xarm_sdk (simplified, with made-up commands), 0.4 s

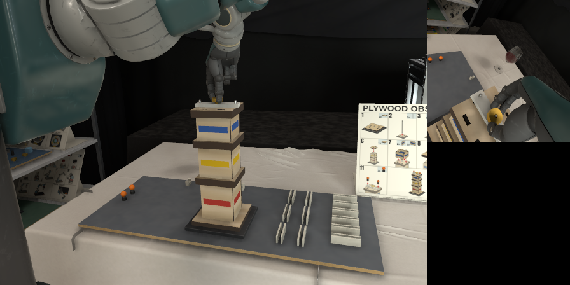R 476 -127 358, -1 0 -100, 87 50 0, 19, tips 15 29 124, 24 63 126, 6 63 125, -10 43 56, -22 42 51. Base. Camera -336 -407 498, 90 33 -29, 33 -94 -5
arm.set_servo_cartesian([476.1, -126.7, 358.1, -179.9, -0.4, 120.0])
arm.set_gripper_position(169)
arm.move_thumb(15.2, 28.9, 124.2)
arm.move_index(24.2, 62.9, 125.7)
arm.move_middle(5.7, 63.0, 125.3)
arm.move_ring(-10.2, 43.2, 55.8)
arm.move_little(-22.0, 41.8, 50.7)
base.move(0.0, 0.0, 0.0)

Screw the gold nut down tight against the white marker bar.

arm.set_servo_cartesian([475.1, -126.9, 357.5, -179.7, -0.2, 99.4])
arm.set_gripper_position(34)
arm.move_thumb(18.4, 42.9, 120.2)
arm.move_index(22.2, 52.6, 122.7)
arm.move_middle(5.8, 57.0, 123.3)
arm.move_ring(-10.7, 43.1, 55.3)
arm.move_little(-21.5, 41.7, 50.7)
